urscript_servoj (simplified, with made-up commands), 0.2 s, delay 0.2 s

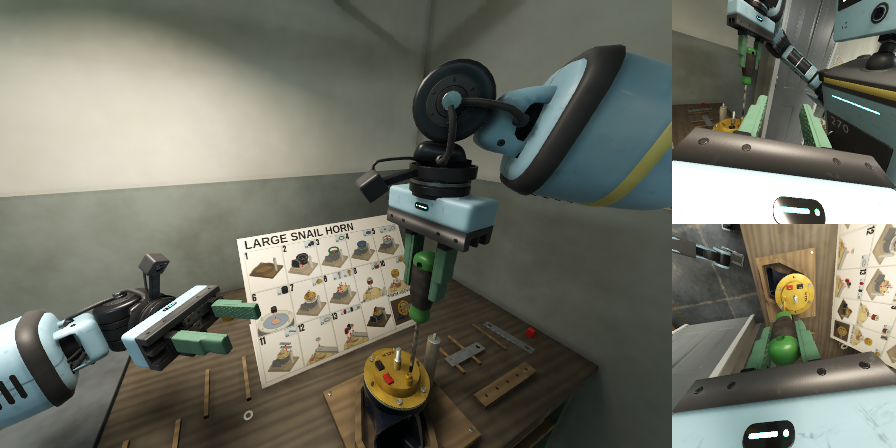R joints 148 27 -87 89 -64 105 -54, 486 -115 290, 0 1 -100, 87 50 0, 31. L joints 99 55 -72 101 1 64 -92, 454 124 248, -30 -93 20, -95 30 0, 46. Torso joints 376. Base. Camera 218 0 469, 94 0 -34, 0 -100 0
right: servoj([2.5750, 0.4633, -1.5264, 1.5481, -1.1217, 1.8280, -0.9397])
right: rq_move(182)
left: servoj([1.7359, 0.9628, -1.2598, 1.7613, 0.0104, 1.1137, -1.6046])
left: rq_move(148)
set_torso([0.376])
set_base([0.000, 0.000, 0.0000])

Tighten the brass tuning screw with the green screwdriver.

right: servoj([2.4954, 0.4587, -1.4116, 1.5525, -1.1865, 1.8964, -1.8357])
right: rq_move(255)
set_base([0.000, 0.000, -0.0005])
